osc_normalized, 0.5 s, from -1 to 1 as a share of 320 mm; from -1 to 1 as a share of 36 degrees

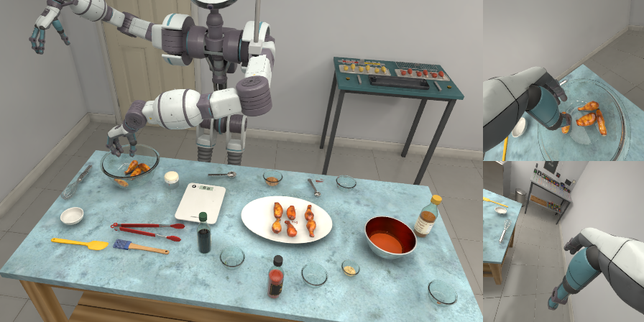R 192 -740 449, 1 0 -100, 94 -34 1, 119, tips 21 -14 152, 30 130 154, 6 130 155. L 512 -264 152, -4 1 -100, 4 100 1, 34, tips 22 -31 153, 30 -85 154, 6 -85 154. Base. Camera 1605 469 1060, -78 -16 -61, -22 97 3

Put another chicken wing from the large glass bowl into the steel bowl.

[0.000, 0.000, 0.000, 0.000, 0.000, 0.000, -1.00, 0.000, 0.000, 0.000, 0.000, 0.000, 0.000, 0.000, 0.000, 0.000, -0.027, -0.172, 0.003, -0.014, 0.005, -0.020, 0.43, 0.000, 0.000, 0.000, 0.000, 0.000, 0.000, 0.000, 0.000, 0.000, 0.000, 0.000, 0.000]
